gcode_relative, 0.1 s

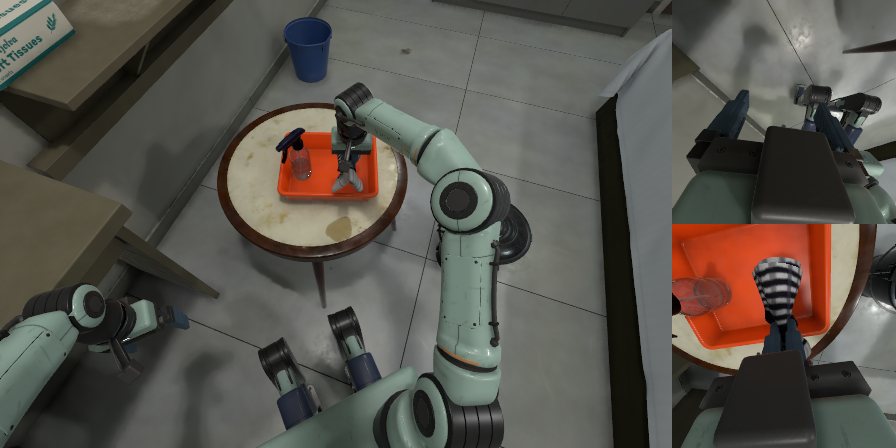R 515 -280 636, 16 -7 -98, -44 -90 0, 10. L 281 265 644, 0 0 -100, 0 -100 0, 94. Camera 62 -27 1270, 41 -19 -89, -42 -91 0

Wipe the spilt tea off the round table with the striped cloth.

T1 G91 G1 X-10.1 Y2.3 Z2.2 A0.2 B0.4 C0.0 S5.4
